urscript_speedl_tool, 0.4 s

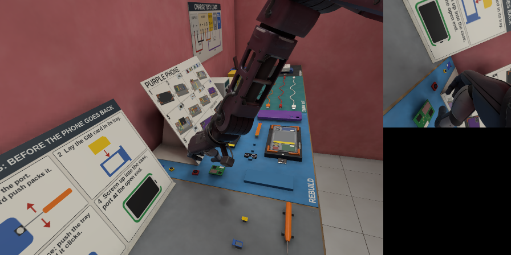R -5 354 485, 14 90 40, -94 0 33, 17, tips 13 13 91, 15 50 92, 5 37 62, -8 34 55, -18 32 50. Base. Camera 1201, -5 45 89, 99 12 0

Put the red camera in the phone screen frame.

speedl(in_tool([0.005, 0.065, 0.058, -0.01, -0.15, -0.04]), a=5)
rq_move(211)
set_thumb([0.000, 0.000, 0.000])
set_index([0.000, -0.015, 0.000])
set_middle([0.000, 0.000, 0.000])
set_ring([0.000, 0.000, 0.000])
set_little([0.000, 0.000, 0.000])
set_base([0.000, 0.000, 0.000])
